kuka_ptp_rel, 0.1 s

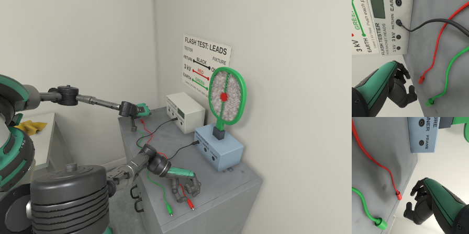R joints 108 34 -131 100 -139 82 -116, 555 -276 942, 2 -74 -68, 100 1 1, 9, tips 18 30 106, 18 65 108, 6 44 74, -10 40 66, -22 39 59. L joints 61 47 -70 99 12 -90 32, 563 322 941, 0 73 -69, -100 1 1, 10, tips 18 -29 107, 17 -65 108, 6 -43 74, -10 -40 66, -21 -39 59. Torso joints 300. Base. Camera 349 -562 1507, 38 75 -54, 89 -45 0

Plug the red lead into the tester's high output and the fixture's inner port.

R: PTP_REL {A1 -1.63, A2 -1.36, A3 0.03, A4 -1.52, A5 -0.13, A6 0.13, A7 1.09}
R: GRIP(11.6)
R: SET_thumb({thumb_x 0.5, thumb_y -2.0, thumb_z 0.0})
R: SET_index({index_x 0.0, index_y 1.5, index_z 0.1})
L: PTP_REL {A1 -0.93, A2 0.33, A3 -0.47, A4 -0.08, A5 -0.68, A6 2.02, A7 0.09}
L: GRIP(11.6)
L: SET_thumb({thumb_x 0.1, thumb_y 2.0, thumb_z 0.0})
L: SET_index({index_x 0.0, index_y -2.2, index_z 0.6})
